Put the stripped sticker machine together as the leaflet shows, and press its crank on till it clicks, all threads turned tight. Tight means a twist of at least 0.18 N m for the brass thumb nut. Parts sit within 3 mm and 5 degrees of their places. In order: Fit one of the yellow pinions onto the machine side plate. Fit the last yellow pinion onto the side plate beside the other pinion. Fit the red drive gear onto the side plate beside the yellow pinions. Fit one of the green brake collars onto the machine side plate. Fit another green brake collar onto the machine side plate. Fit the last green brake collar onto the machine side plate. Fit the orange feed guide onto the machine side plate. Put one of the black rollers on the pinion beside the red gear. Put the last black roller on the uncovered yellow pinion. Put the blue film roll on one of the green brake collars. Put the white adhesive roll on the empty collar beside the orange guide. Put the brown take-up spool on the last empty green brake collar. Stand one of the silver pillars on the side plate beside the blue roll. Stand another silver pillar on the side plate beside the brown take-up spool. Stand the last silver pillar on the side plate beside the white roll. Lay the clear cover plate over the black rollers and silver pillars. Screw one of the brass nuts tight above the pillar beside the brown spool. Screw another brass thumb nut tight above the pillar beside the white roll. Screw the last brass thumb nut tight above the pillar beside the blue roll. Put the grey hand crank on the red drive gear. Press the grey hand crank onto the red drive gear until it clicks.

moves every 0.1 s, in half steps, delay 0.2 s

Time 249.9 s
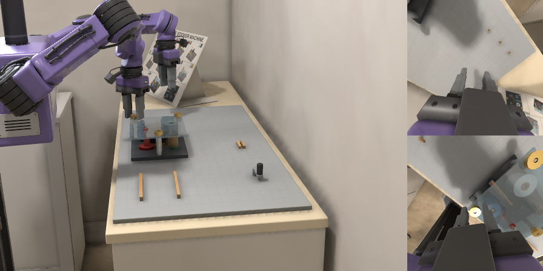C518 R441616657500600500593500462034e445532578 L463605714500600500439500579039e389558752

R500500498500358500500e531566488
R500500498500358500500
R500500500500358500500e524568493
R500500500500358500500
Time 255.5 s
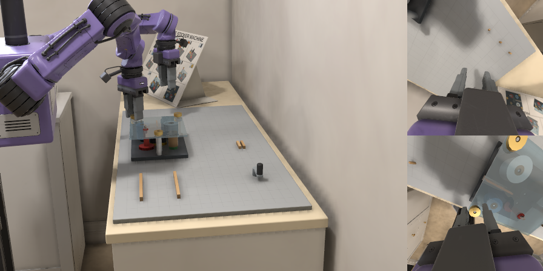C518 R440616657500600500576500435034e441527580 L463605714500600500439500579039e389558752

R500500500500358498500e539566484
R500500500500358498500
R500500500500358500500e531566490
R500500500498356500500
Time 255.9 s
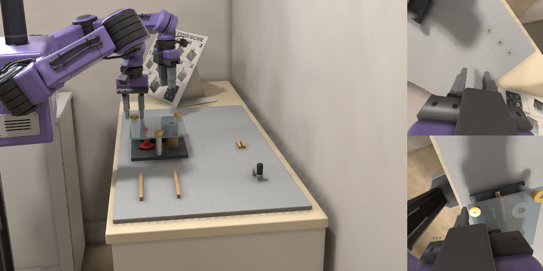C518 R441616657500600500599500514034e449538577 L463605714500600500439500579039e389558752

R500500500500356500500e524570493
R500500500500358500500
R500500500500358500500e518568495
R500500498500358498500
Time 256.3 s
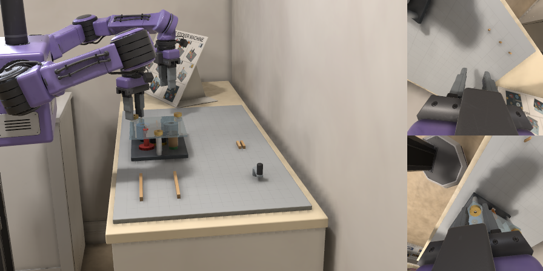C518 R441616657500600500554500584034e453549575 L463605714500600500439500579039e389558752

R498502500500358500500e512566499
R498502500500358500500
R500502500500358500500e506564506
R500500500500382500480
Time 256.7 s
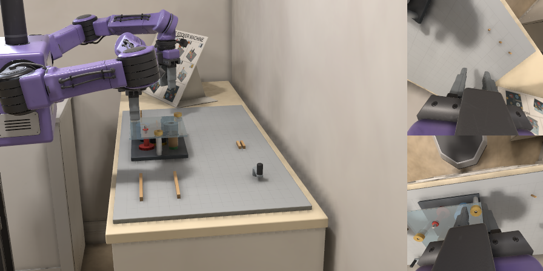C518 R441616657500600500473500596034e456560574 L463605714500600500439500579039e389558752

R500500500500428500500
R502500498500470498500
hold
R502500498500526500500e500492496
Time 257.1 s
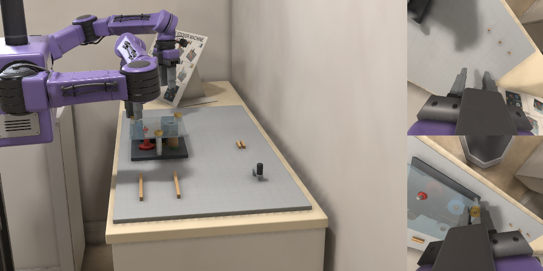C518 R440616657500600500422500562024e457569575 L463605714500600500439500579039e389558752

R502500498500572500500
R502500498500616500500e496450498
R502500498500640500500e494440498
R502500498500648500500
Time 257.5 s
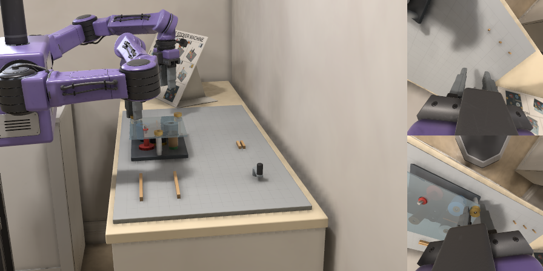C518 R440616657500600500436500577024e457568575 L463605714500600500439500579039e389558752

R502500498500650500500e488434499
R502500498500650500500
R502500498500648500500e482434505
R502500498500648500500e480434507
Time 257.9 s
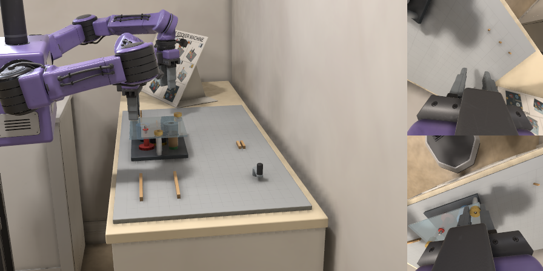C518 R440616657500600501515499599024e456557574 L463605714500600500439500579039e389558752

R502500496498648500500
R502498496500650500500e473434511
R502498496500650500500
R502498496500650500500e465436514
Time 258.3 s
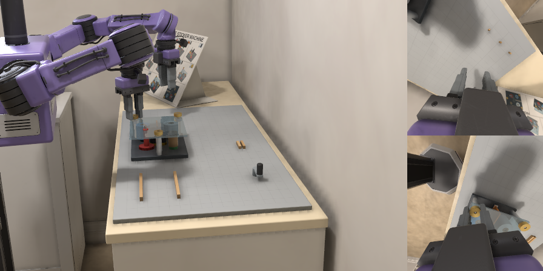C518 R440616657500600501585500553024e453546575 L463605714500600500439500579039e389558752

R500498496500648500500
R500498496498648500500e457436520
R500498496498648500500
R500498496500650500500e451438525
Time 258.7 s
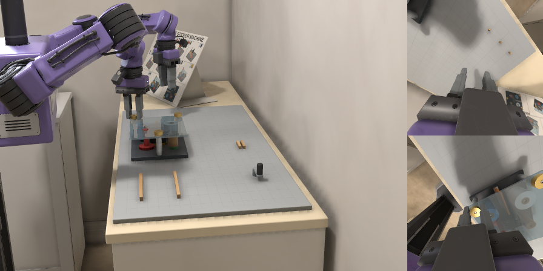C518 R440616657500600501595500470024e447535577 L463605714500600500439500579039e389558752

R500498496500650500500
R500498498500624500500
R500498498500578500500
hold
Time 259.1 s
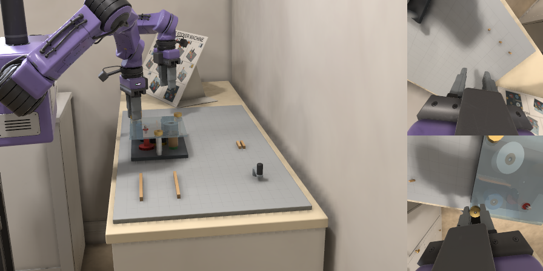C518 R441617657500600500549500413024e439525581 L463605714500600500439500579039e389558752

hold
hold
R500498498500528500500e492494504
R500498498500554500500
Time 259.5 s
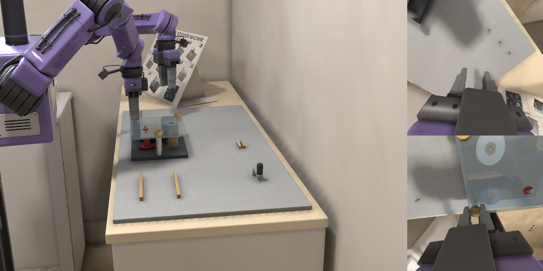C518 R441617657500600500517500401024e434521584 L464605714500600500439500579039e389558752

R500498498500576500500
R500498498500576500500e465476518
R500498498500556500500
hold
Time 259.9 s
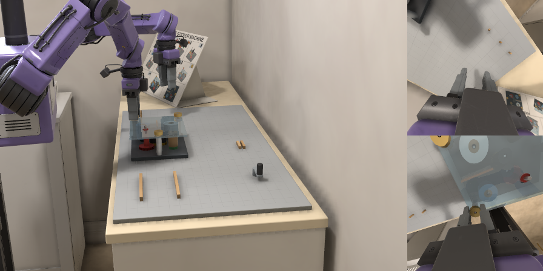C518 R440617657500600500488500401024e432519585 L463605714500600500439500579039e389558752

R502498498500512500500
hold
hold
R502498498500504498512
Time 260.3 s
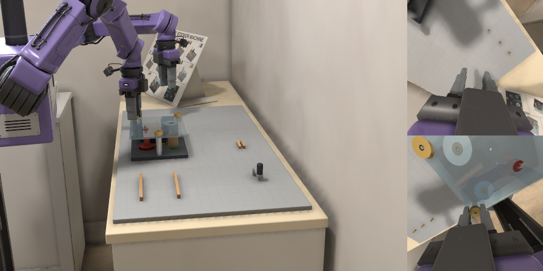C518 R440617657500600500471500404024e429517587 L463605714500600500439500579039e389558752

hold
hold
hold
hold
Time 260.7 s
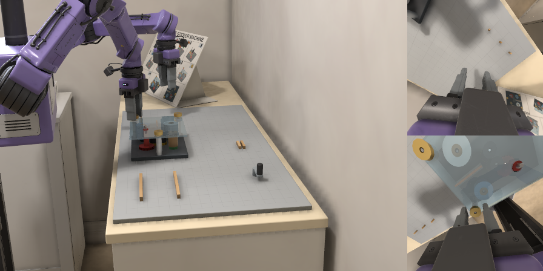C518 R441616657500600501469501405036e428517587 L463605714500600500439500579039e389558752

hold
R502472496
R509444490500496500500
R532424472500478500500e507490442
R561432447498458502500e528506421
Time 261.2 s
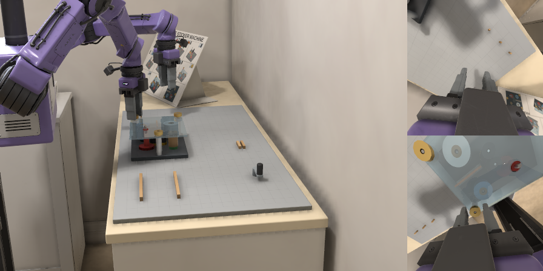C518 R441614657501600500469501405036e428516586 L464605714500600500439500579039e389558752

R594464421498438502500e553528403
R617498402498426500503e562548397
R628520393500418500500
R628528389500416500500
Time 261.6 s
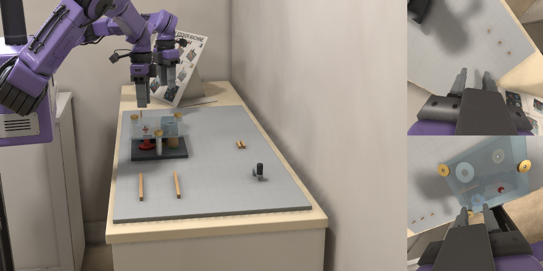C518 R452604648500600500494500400036e431516575 L463605714500600500439500579039e389558752

R628528389500416500500
R628530389498416498500e539578416
R630530391498416498500e534580426
R630530391498414498503e529582435
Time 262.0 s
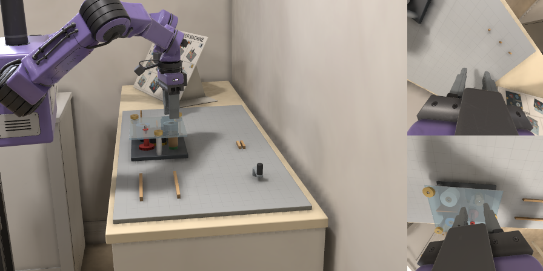C518 R474608629500600501542501409039e441527557 L463605714500600500439500579039e389558753

R630530389498414498500e523576449
R630530389500416498500e520572463
R630528389500416498500e519570477
R630528391500416498500e522566493
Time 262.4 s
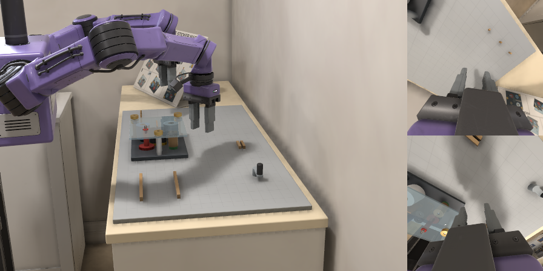C518 R496613611500600500581500441042e447541545 L463605714500600500439500579039e389558753

R630530391498416498500e525564511
R624534396498418498500e527566525
R594544421500438498500
R561552449500460498500
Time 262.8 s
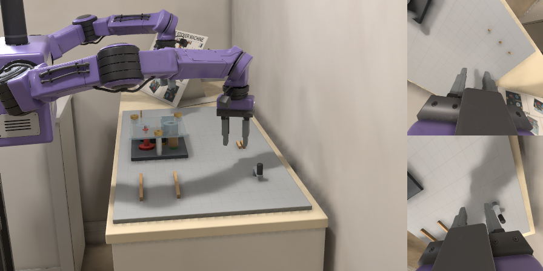C518 R519618592500600500599501487042e450553543 L463605714500600500439500579039e389558752

R529542478500482498500
hold
hold
hold
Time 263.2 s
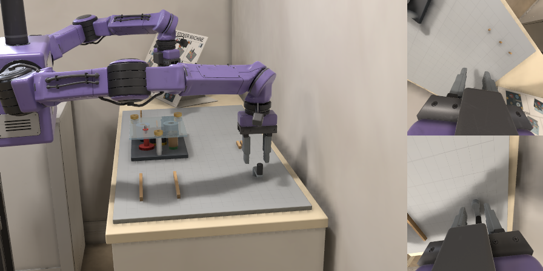C518 R529626583499600500599501510042e454562547 L464605714500600500439500579039e389558752

hold
hold
hold
R500518502
R500536502
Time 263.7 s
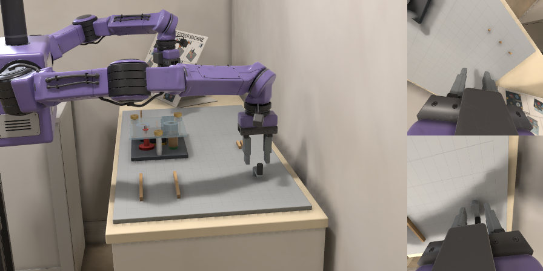C518 R529626583500600500599500511042e454562548 L463605714500600500439500579039e389558752

R500546500
R500540500
R500524500
hold
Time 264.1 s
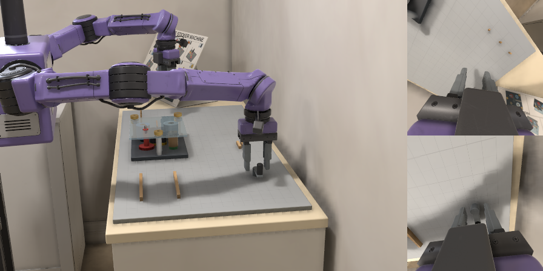C518 R529632583500600500599500511042e454564548 L463605714500600500439500579039e389558752

hold
hold
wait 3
R500498500500498500470
hold
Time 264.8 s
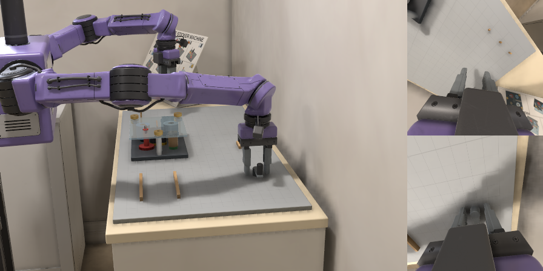C518 R529634583500600500599500511042e454565548 L463605714500600500439500579039e389558752

hold
hold
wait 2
R500474500
R494446504
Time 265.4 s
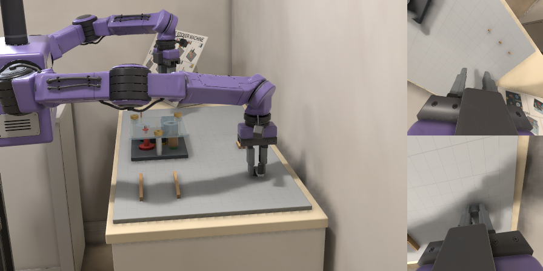C518 R529634583500600500599500512021e454565548 L463605714500600500439500579039e389558752

R465426522498502498500
R427428546e476452455
R392442566
R374452577498502502500
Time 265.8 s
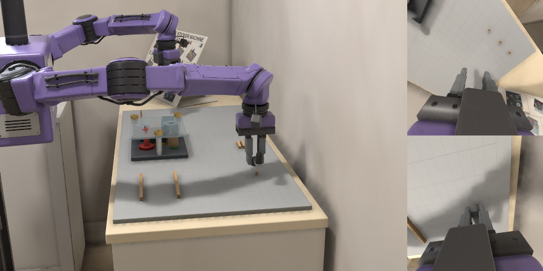C518 R527625585501600500599499511021e453561547 L464605714500600500439500579039e389558752

R365460583
R363464585498502502500e479456485
R361464585498502502500e482458495
R361464585e488458507
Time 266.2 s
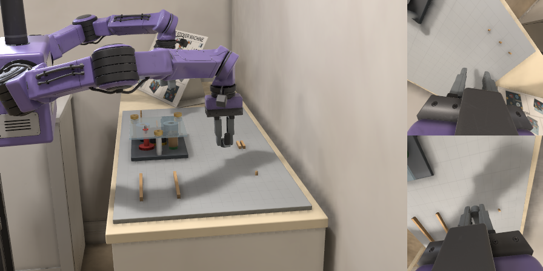C518 R506617598502600499599498510021e448552539 L463605714500600500439500579039e389558752

R361462585498502502500e489452519
R363464587498502502500e492450532
R363464587498502502500e494448542
R363466585498502502500e493446552
